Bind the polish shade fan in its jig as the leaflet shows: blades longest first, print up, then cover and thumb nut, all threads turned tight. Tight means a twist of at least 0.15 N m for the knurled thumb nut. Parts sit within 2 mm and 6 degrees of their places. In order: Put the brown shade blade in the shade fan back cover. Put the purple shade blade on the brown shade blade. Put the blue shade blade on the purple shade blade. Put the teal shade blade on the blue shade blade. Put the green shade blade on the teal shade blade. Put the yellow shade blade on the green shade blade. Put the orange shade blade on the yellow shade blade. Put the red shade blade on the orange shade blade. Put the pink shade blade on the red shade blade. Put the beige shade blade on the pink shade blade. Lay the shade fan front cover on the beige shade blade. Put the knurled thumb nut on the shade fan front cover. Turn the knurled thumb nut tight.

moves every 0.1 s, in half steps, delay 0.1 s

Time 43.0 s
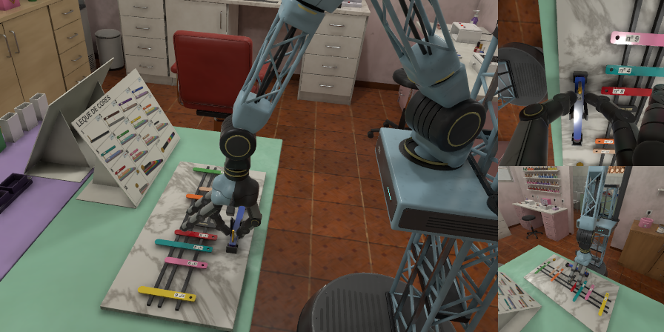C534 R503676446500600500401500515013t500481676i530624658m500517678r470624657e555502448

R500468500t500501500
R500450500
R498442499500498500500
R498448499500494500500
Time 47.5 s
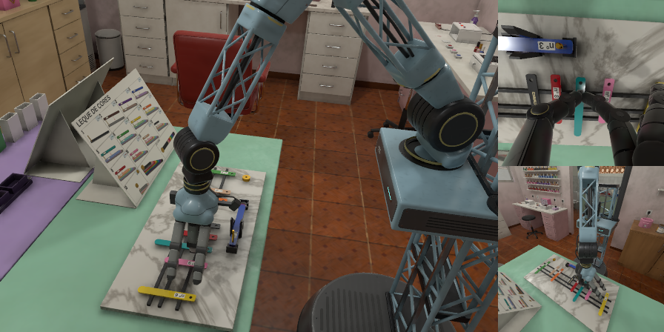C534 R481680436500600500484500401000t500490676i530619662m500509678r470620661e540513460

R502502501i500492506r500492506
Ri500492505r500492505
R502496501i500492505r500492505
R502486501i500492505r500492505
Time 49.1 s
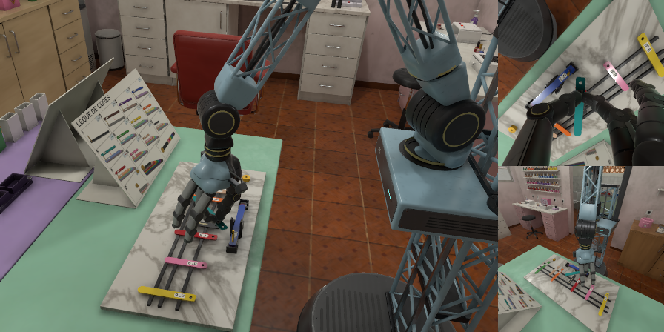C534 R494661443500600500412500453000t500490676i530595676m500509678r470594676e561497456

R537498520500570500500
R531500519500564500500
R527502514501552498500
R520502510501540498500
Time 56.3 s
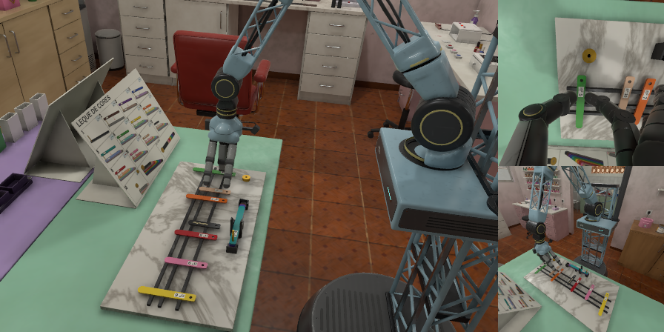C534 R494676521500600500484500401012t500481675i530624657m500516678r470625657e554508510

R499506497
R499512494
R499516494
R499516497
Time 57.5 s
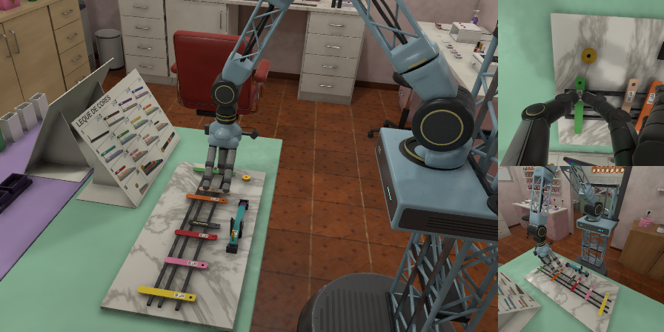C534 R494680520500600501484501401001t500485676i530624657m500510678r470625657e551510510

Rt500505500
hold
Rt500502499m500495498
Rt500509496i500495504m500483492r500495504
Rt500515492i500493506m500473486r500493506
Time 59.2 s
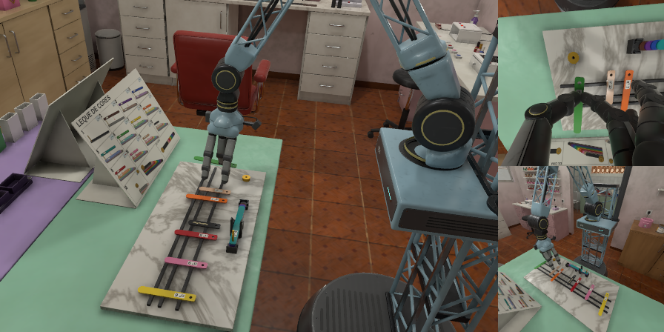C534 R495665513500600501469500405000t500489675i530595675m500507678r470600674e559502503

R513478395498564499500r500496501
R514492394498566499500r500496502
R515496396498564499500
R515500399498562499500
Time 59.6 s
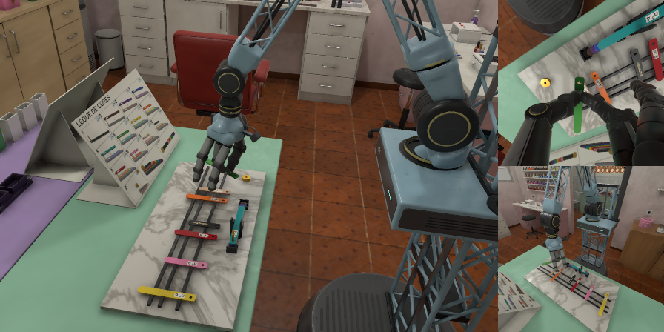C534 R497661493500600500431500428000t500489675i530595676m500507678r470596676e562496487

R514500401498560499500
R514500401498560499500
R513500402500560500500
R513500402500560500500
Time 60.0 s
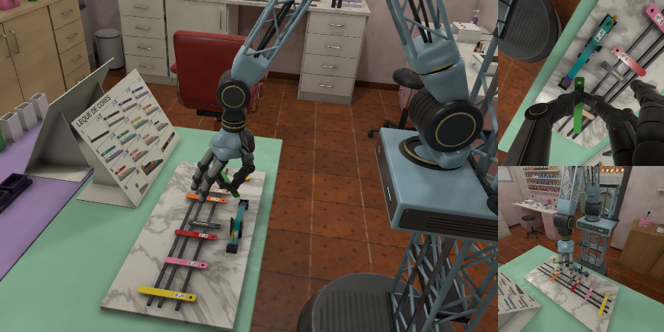C534 R500661473500600500407500463000t500489675i530595676m500507678r470594676e563494472

R512500404498558499500
R513500411498556499500
R509502428500546500500e512502439
R508502446499532502500e509502451
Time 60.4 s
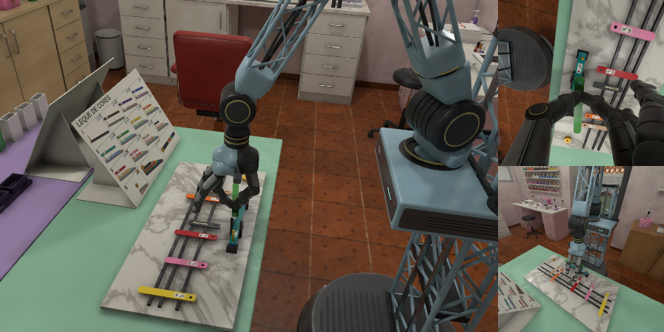C534 R503661454501600500400501503000t500489675i530595676m500507678r470594676e565494458

R505500470499518502500e505500473
R503500488e501500491
R501500498500502500500
hold
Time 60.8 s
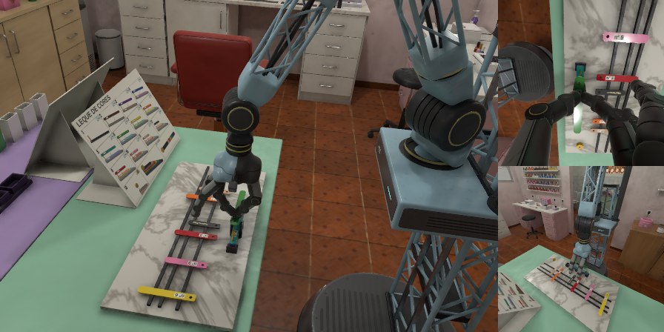C534 R504661448500600500401500515000t500489675i530595676m500507678r470594676e566494451

hold
R500500500
hold
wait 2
R499506494500502500500
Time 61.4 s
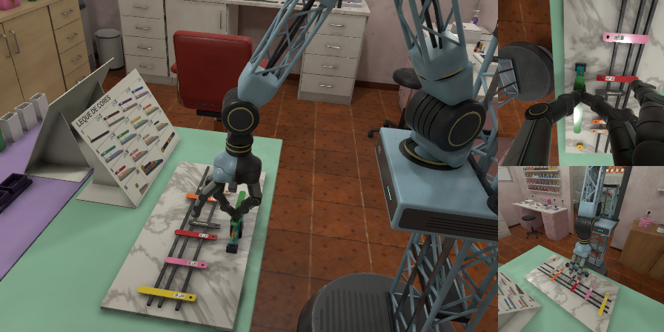C534 R504661448500600500401500515000t500489675i530595676m500507678r470594676e567494451

R496512488
R496514488
R498512492
R500512496
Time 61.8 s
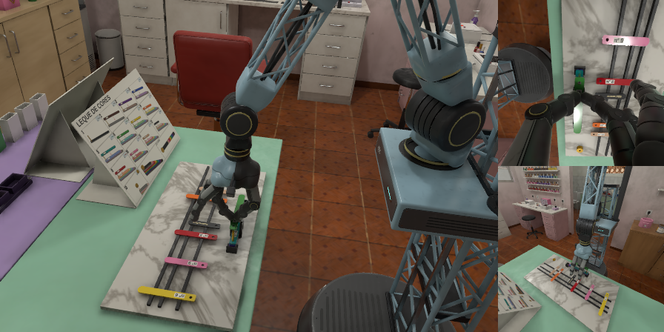C534 R503664446500600500401500516000t500489675i530595676m500507678r470594676e564496449

R500512496
R499510497
R498506499
R500506500
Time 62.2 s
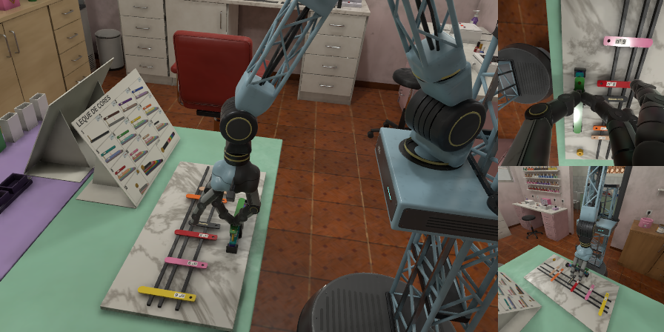C534 R503666446500600500401500516000t500489675i530595676m500507678r470594676e563497449

R500510500
R500516500
R500520500
R500524500
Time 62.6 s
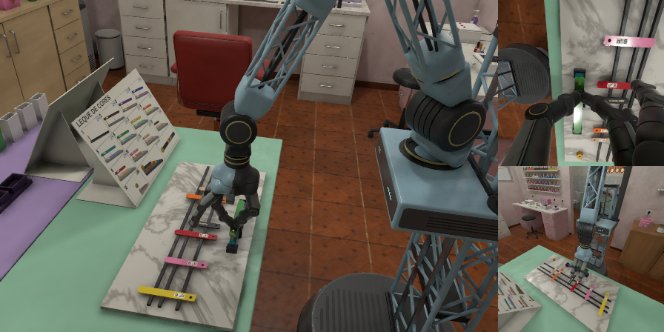C534 R503668446500600500401500516000t500489675i530595676m500507678r470594676e561498449

R502526501
R500524500
R500520500t500517491m500472484
R500512500t500512494i500508497m500480489r500508496
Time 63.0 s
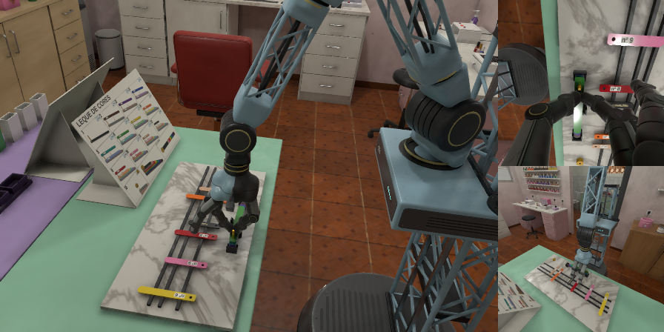C534 R503673446500600500401500516000t500489675i530595676m500507678r470594676e557501448

R499506502t500501498i500516491m500496496r500519489
Rt500494501i500521487m500508500r500522486
Rt500493501i500516489m500509501r500519487
Ri500512491r500512491
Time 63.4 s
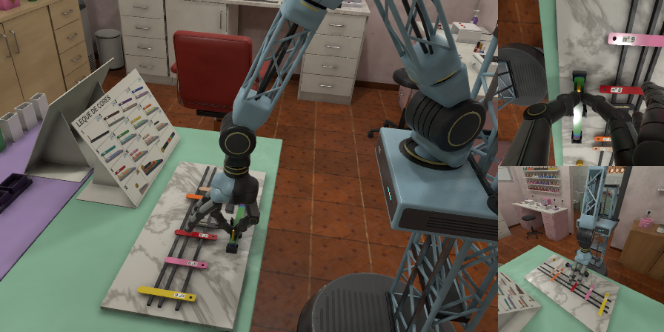C534 R503674446500600500401500516001t500487675i530613666m500511677r470614665e556502448

Rt500494501i500508494r500508494
Rt500495501
Rt500496501i500504497m500501500r500502498
hold
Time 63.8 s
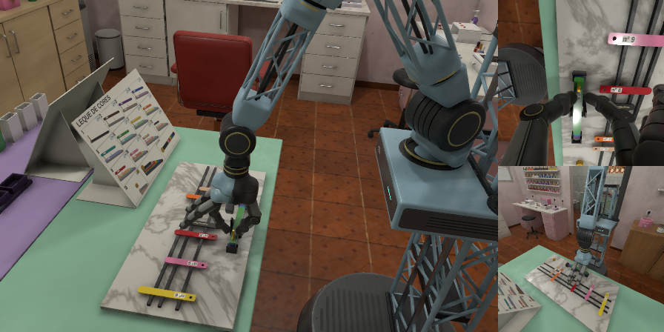C534 R503674446500600500401500516012t500481676i530623658m500516678r470625657e556502448

hold
R500488500t500501500
R502474501
R501454498
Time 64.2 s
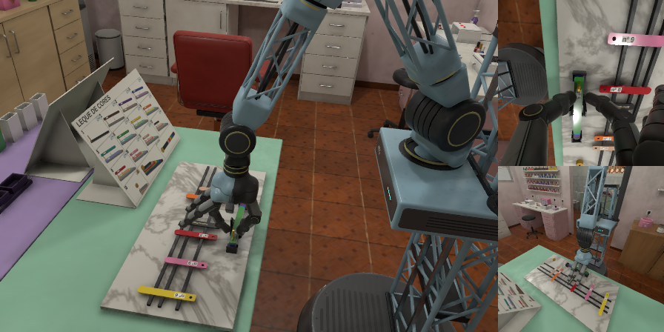C534 R503673446500600500401500516013t500480676i530625657m500517678r470624657e556501448

R501444498500498500500
R495452490500490500500
R488470481501480498500
R477488462501466498500
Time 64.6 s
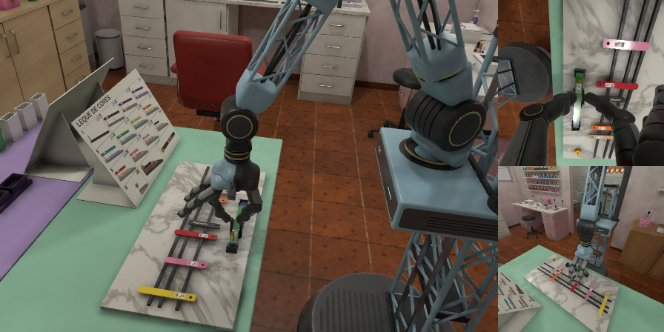C534 R502663445499600500401499511013t500481676i530625657m500517678r470625657e564496449

R467496447501452498500
R459500433500436500500
R454500422500426500500
R449500415500420500500
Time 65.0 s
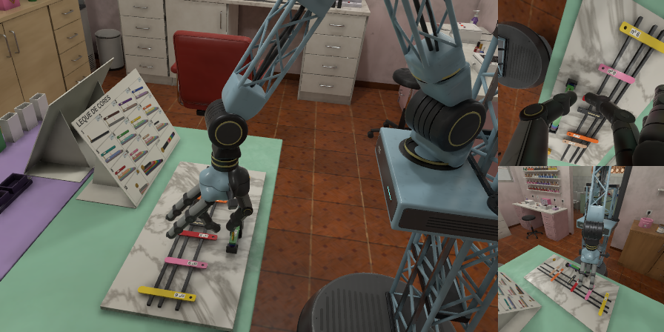C534 R495662433500600500403500474013t500481676i530625657m500517678r470625657e562498448

R448498414500418500500
R448498414499418502500
R449500415497420501500
R453500417497424501500
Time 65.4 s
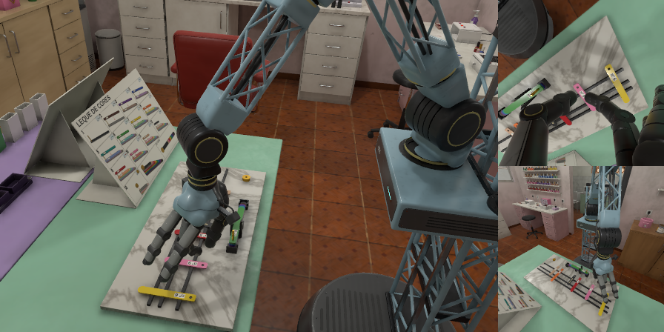C534 R485662416500600501433501425013t500481676i530625657m500517678r470625657e554503446

R455502425500430500500
R463506437499440502500
R471518452499454502500
R482536472499472502500
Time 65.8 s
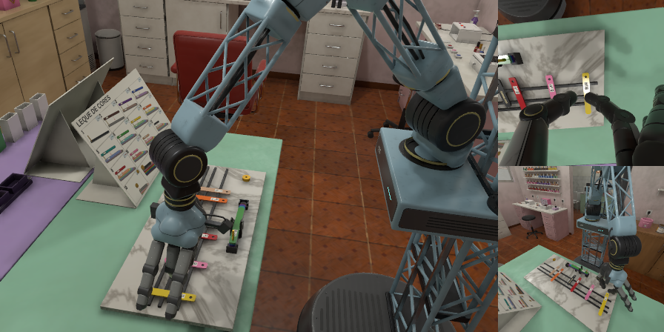C534 R477663401501600500475501403013t500481676i530625657m500517678r470625657e546511445

R491550485499486502500
R497554493
R499546497
R500528500
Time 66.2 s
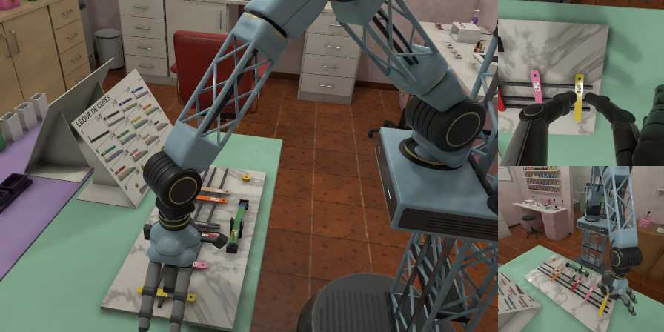C534 R474673398500600500484500401013t500481676i530625657m500517678r470625657e540517442

R502514501
hold
hold
hold
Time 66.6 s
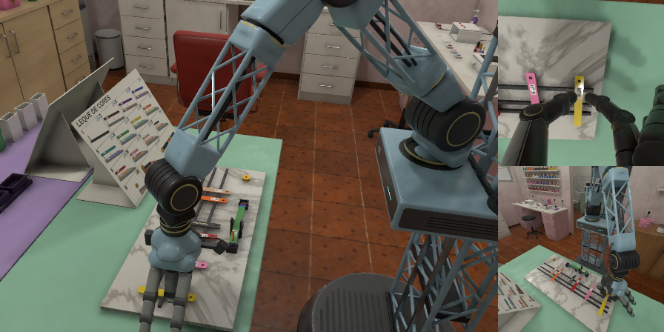C534 R475676398500600500484500401013t500481676i530625657m500517678r470625657e538520441

R499506502
R498512503
R498516503
R499514502
R501512503
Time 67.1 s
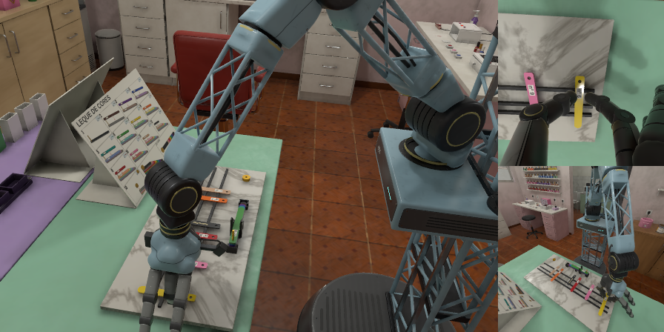C534 R474678398500600500484500401013t500481676i530625657m500517678r470625657e537521441

R502510501t500502500m500498500
R502506501t500506500m500495500
R500504500m500495500
Rt500506500m500494500
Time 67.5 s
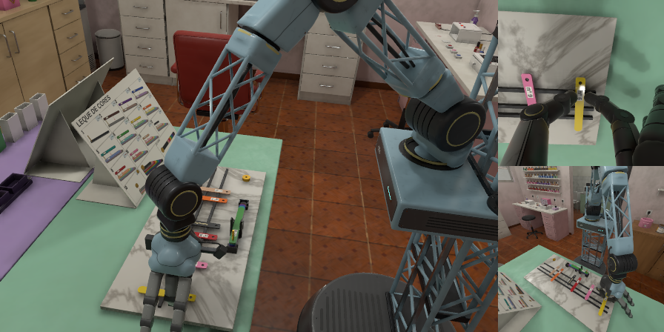C534 R474680399500600500484500401007t500484676i530625657m500514678r470625657e537522441

Rt500506500m500494500
Rt500506500
Rt500505498i500499501m500493497r500499501
Rt500512494i500494505m500481491r500495504
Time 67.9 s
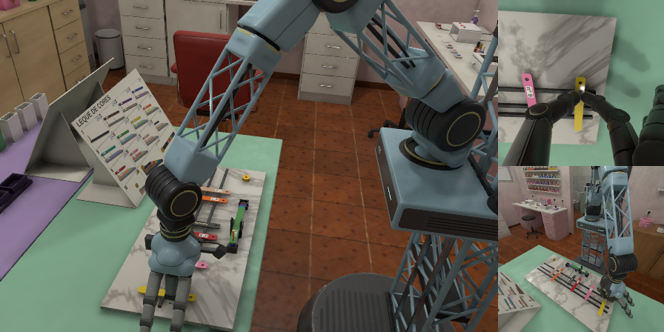C534 R474680399500600500484500401000t500489676i530625657m500510679r470625657e537522441

Rt500518491i500493506m500472485r500493506
Rt500519491i500492506m500470484r500492506
R502502501i500492506r500492506
Ri500492506r500492506
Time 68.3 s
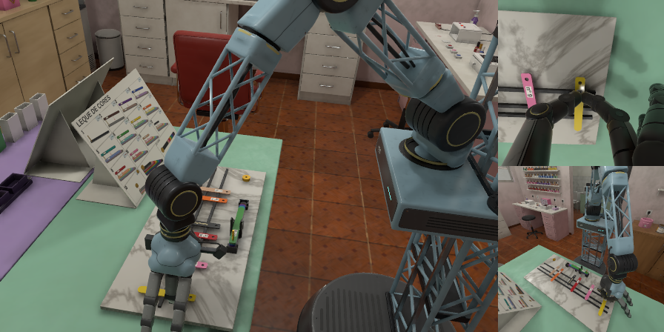C534 R474680399500600500484500401000t500490676i530618662m500508678r470618662e536522441

R502496501i500492505r500492505
R502488501i500492505r500492505
R502470504500502500500i500492505r500492505e516482501
R504448509500508500500i500492505r500492505
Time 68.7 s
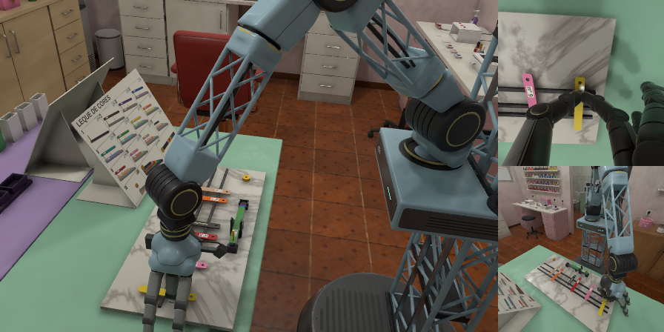C534 R474679399500600500484500401000t500489676i530608669m500508678r470608669e537521441

R512432519500518500500i500492504r500492504
R521430534500530500500i500494503r500491504
R529440551499544497500i500495502
R538458564499558497500i500496502
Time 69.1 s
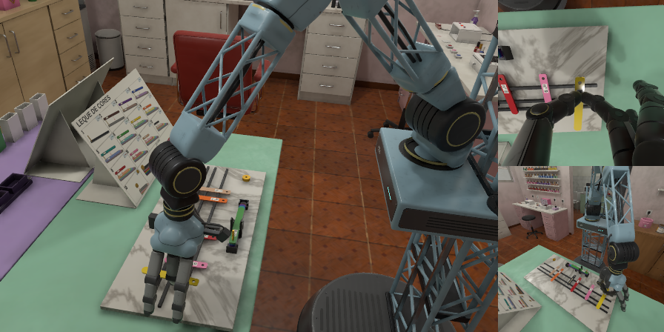C534 R477665404499600500469500405000t500489676i530598675m500508678r470597675e547510445

R543476576501568498500
R548490582500572500500
R549498584500576500500
R550500587499576497500
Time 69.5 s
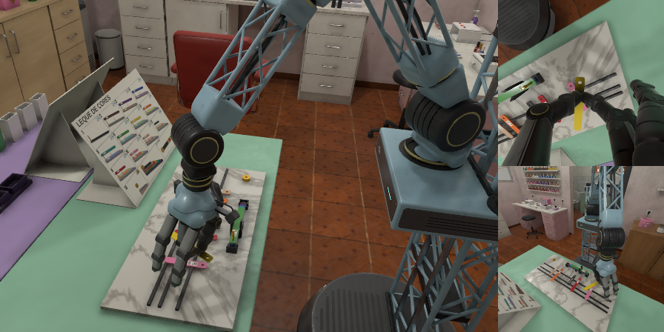C534 R485661417500600500433500425000t500489676i530595676m500508678r470595676e554503447

R549500584499576497500
R549500584501576498500
R548500579501572498500
R543500571501564498500
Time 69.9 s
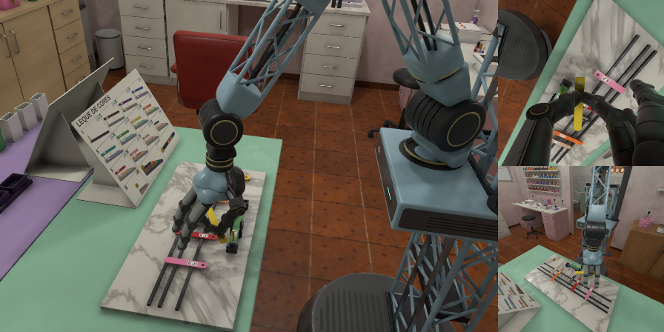C534 R496661436500600500403500477000t500489676i530595676m500508678r470595676e563496451

R534500559500552500500
R526502545501540498500
R517502529501526498500
R508502514
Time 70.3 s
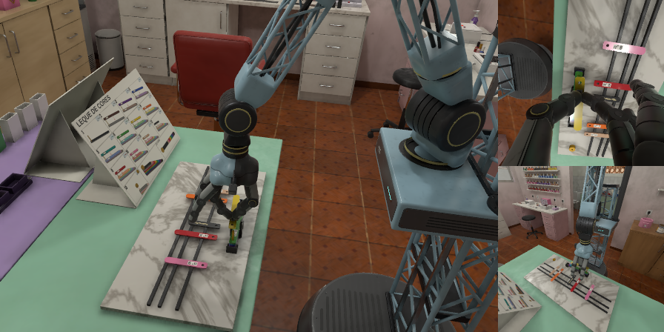C534 R502661446500600499400500510000t500489676i530595676m500508678r470595676e566494452

R503500507502504501500
hold
hold
hold
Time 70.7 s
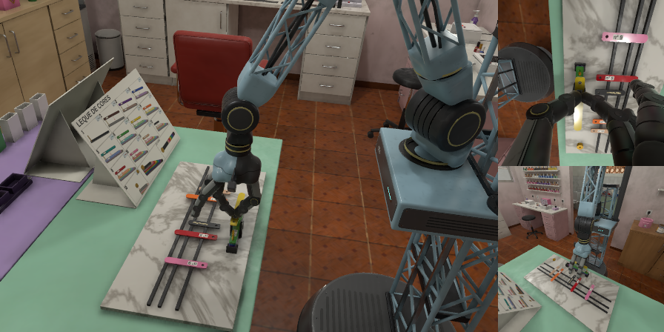C534 R503661448500600500401500516000t500489676i530595676m500508678r470595676e566494452

hold
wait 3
R501506494
R500512488
R498514487
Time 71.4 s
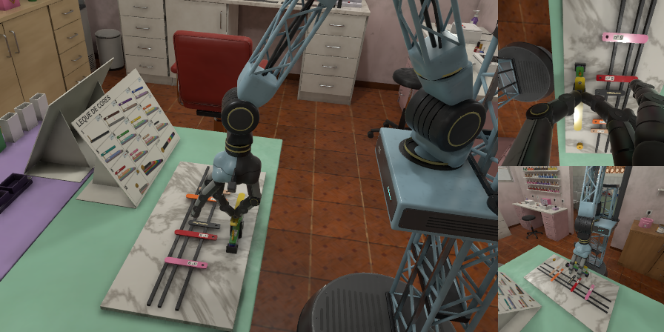C534 R503662448500600500401500515000t500489676i530595676m500508678r470595676e565495451

R498512492
R500512496
R501512498
R499510497
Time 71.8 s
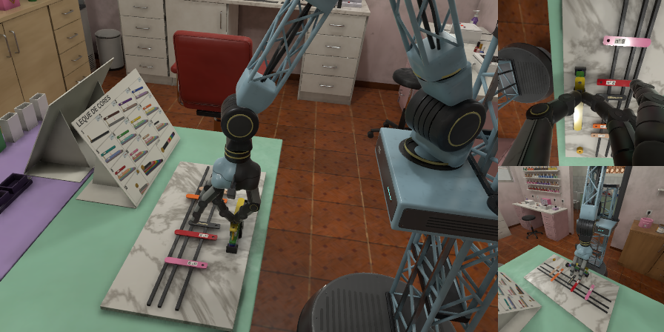C534 R503665446500600500401500515000t500489676i530595676m500508678r470595676e563496450

R498506499
R500508500
R500510500
R500518500
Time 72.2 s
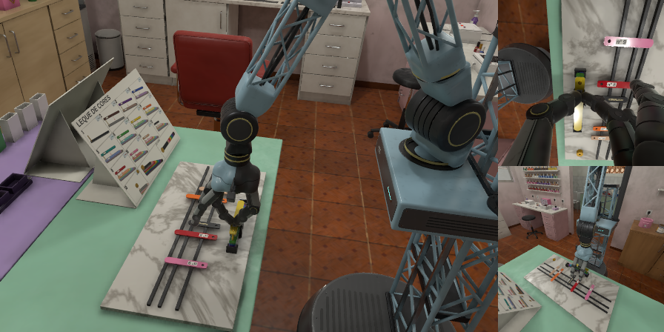C534 R503666446500600500401500515000t500489676i530595676m500508678r470595676e562497450

R500526500
R502532501
R500530500m500471484
R500518500t500512494i500508496m500480489r500508497
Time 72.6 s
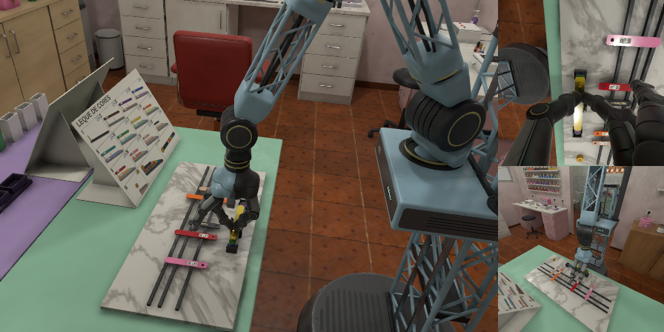C534 R503671446500600500401500515000t500489676i530595676m500508678r470595676e559500449

R500508500t500501498i500519490m500496496r500516491
Rt500493500i500521487m500507500r500521487
Rt500492500i500516489m500508500r500516489
Rm500507501r500512492
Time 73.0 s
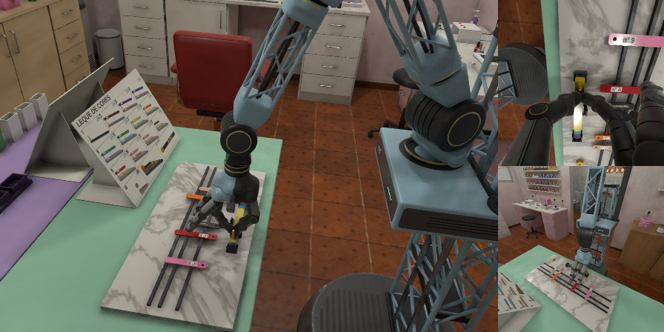C534 R503673446500600500401500515000t500488675i530613667m500509677r470609668e557501449

Rt500494501i500507494r500508494
Rr500506495
R500494500t500499500
R500482500i500505496
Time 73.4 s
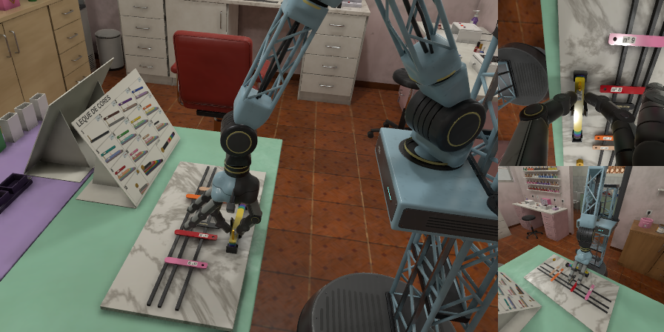C534 R503673446500600500401500515012t500481676i530616664m500516678r470623658e557501449

R500466500
R502450501i500505496
R499450506498494499500i500505495e538474507
R495464516500484500500i500504496e522484514
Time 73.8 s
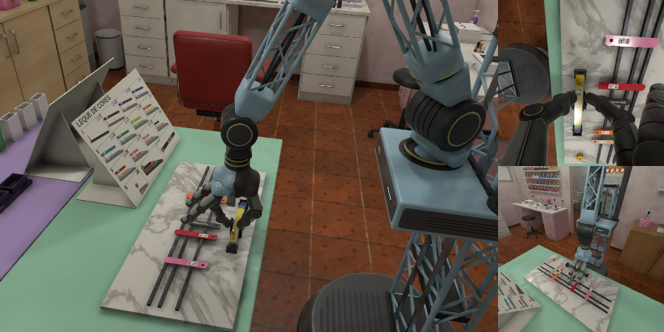C534 R503666446500600500401500515012t500481676i530621660m500516678r470624657e564496450

R489482529501470498500i500504496e503492525
R485494540501456498500i500503497e490498539
R481498554500442500500
R477500563500430500500
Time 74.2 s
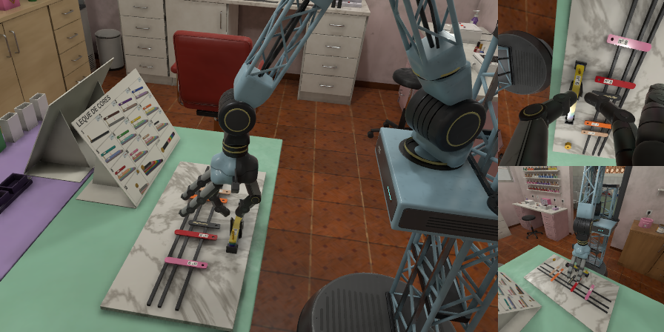C534 R501662452500600500400500491012t500481676i530620661m500516678r470624657e563495457

R473500570500424500500i500503497
R474500573500420500500i500503497
R474500573500420500500i500503497
R474500573502420501500i500503497
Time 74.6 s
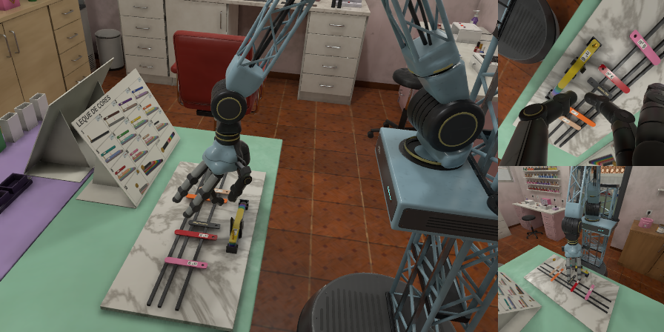C534 R496662466501600500420500440012t500481676i530618663m500516678r470624657e559497472

R475500571502422501500i500503497
R475500567500426500500i500504496
R478504559500436500500
R485514547500450500500i500506495
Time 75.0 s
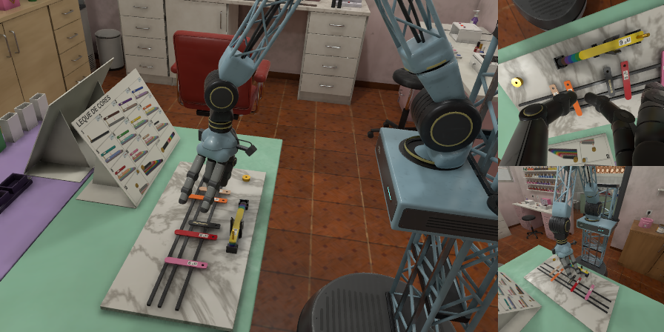C534 R491662478500600500457500410012t500481676i530615665m500516678r470624657e558498483

R490528531502464501500
R494544517502480501500
R497552508500490500500i500505496
R498550503i500505496
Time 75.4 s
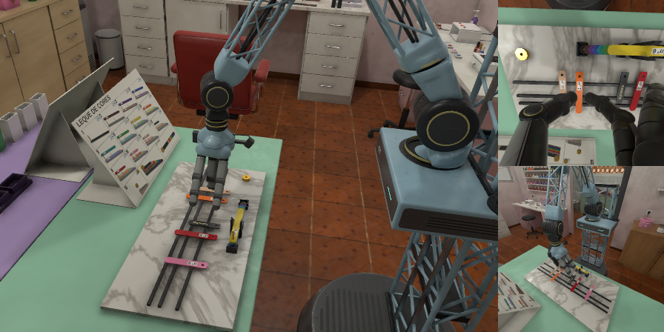C534 R489668485501600500483500401012t500481676i530618663m500516678r470624657e553502490

R499536502i500505496
R500520500i500504496
R501506498
hold
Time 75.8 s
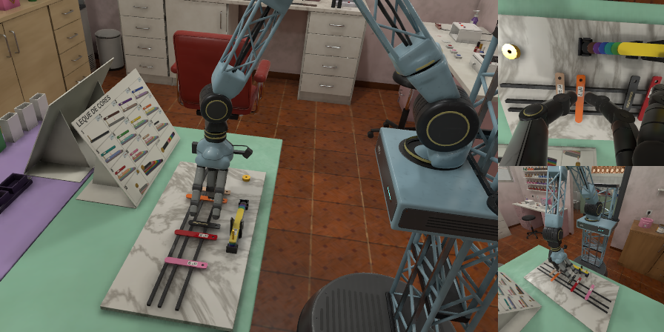C534 R488676486501600500485500401012t500481676i530623659m500516678r470624657e548507491

R500500500
hold
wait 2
R498506499
R497514498
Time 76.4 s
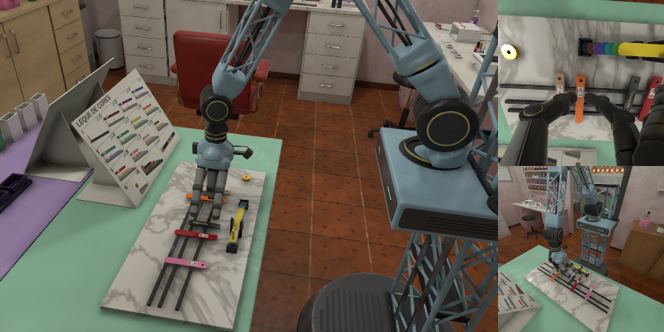C534 R488676486501600500485500401012t500481676i530624657m500516678r470624657e548507491

R498518499
R500516500
R500512500
R500508500t500501500m500498500
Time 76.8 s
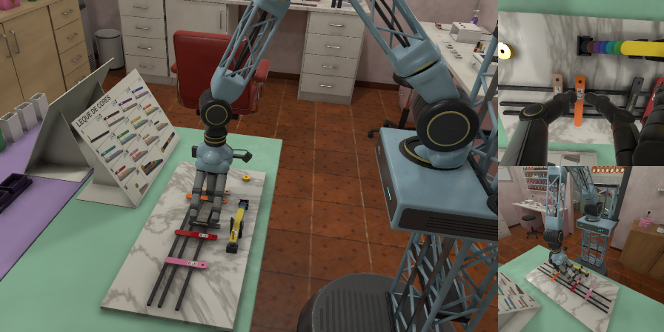C534 R488679485501600500485500401012t500481676i530624657m500516678r470624657e546509491

R500506500t500504500m500495500
Rm500495500
Rt500504500m500495500
Rt500505500m500495500
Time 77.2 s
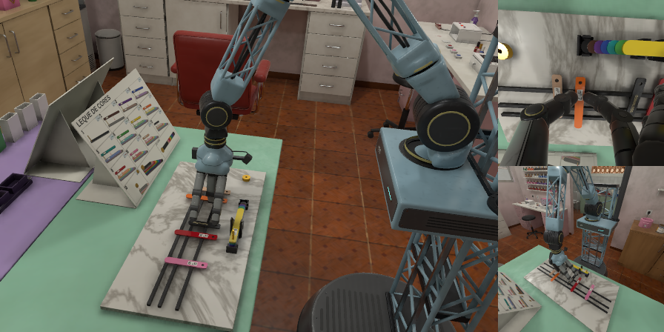C534 R488680486501600500485500401005t500483676i530624657m500512678r470624657e545509491

Rm500495500
Rt500505500
Rt500505500
Rt500501500m500497499
